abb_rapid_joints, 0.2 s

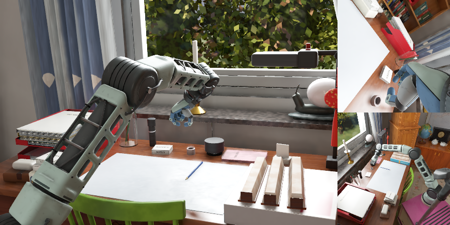R joints -18 42 23 65 24 68 -109, 867 403 125, 19 16 -97, -65 76 -1, 7, tips 15 25 90, 15 53 92, 6 36 62, -8 34 56, -18 33 50. Camera 291 -996 564, 34 91 -25, 93 -36 -5
MoveAbsJ [-17.6,42.3,23.4,64.5,24.3,68.4,-109.0], vmax, fine, tool0;
g_MoveTo 7.2;
Set_thumb [14.8,25.1,90.3];
Set_index [15.2,53.5,91.6];
Set_middle [5.6,36.3,62.4];
Set_ring [-8.5,33.9,55.6];
Set_little [-18.0,33.0,49.7];

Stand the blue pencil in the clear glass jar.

MoveAbsJ [-16.7,46.7,21.9,59.7,21.7,77.4,-107.9], vmax, fine, tool0;
g_MoveTo 7.7;
Set_thumb [14.8,25.2,90.3];
Set_middle [5.6,36.4,62.5];
Set_ring [-8.5,34.0,55.6];
Set_little [-17.3,33.0,49.2];
